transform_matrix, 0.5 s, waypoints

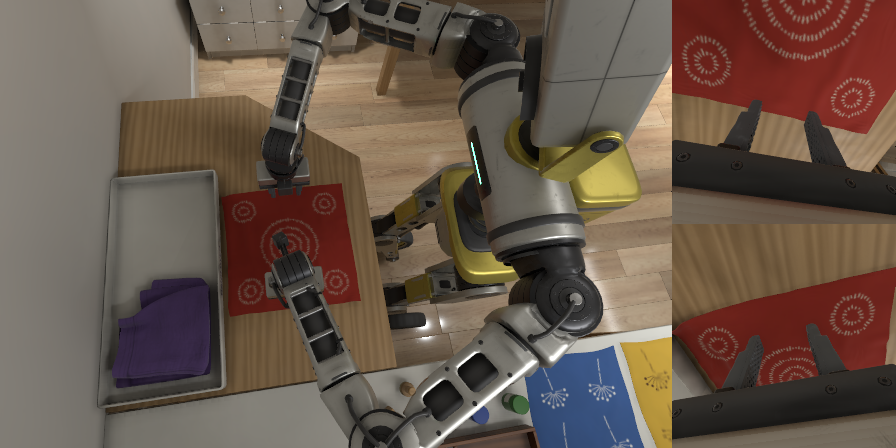R 422 -114 867, 0 0 -100, -100 -6 0, 51. L 408 129 867, 0 0 -100, -100 -6 0, 50. Base. Camera 397 251 1688, -11 -31 -94, -99 8 8
right matrix: 0.059 -0.998 0.000 0.422 -0.998 -0.059 -0.005 -0.114 0.005 0.001 -1.000 0.867; gripper: 0.051
left matrix: 0.059 -0.998 -0.003 0.408 -0.998 -0.059 0.001 0.129 -0.002 0.003 -1.000 0.867; gripper: 0.050
base: 0.000 0.000 0.000

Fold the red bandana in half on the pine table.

right matrix: 0.060 -0.998 -0.001 0.426 -0.998 -0.060 -0.005 -0.121 0.004 0.001 -1.000 0.813
left matrix: 0.058 -0.998 -0.003 0.410 -0.998 -0.058 0.001 0.131 -0.001 0.003 -1.000 0.813
